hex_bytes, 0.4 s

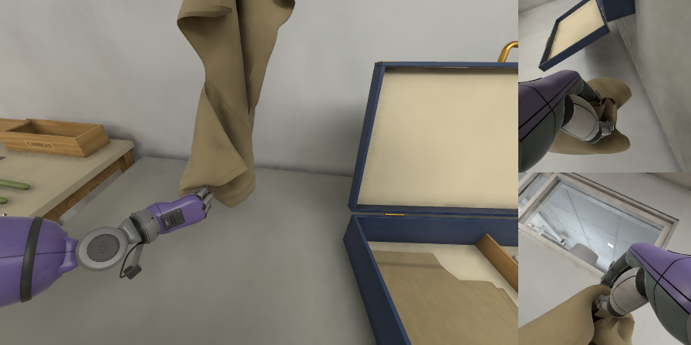R -37 -108 436, -16 57 81, -10 -82 56, 3, tips 16 41 123, 21 60 124, 4 59 125, -13 56 122. L -150 365 396, 2 29 96, -99 16 -3, 0, tips 16 -43 123, 21 -58 125, 4 -56 124, -12 -52 122. Base. Head 3 36. Camera 536, 0 59 81, 100 0 0

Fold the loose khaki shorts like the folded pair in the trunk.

78277D83C7FE7D3822FFF8008008008008008008008008008008008006289427407D78D9612FFC800800800800800800800800800800800800800800800800800
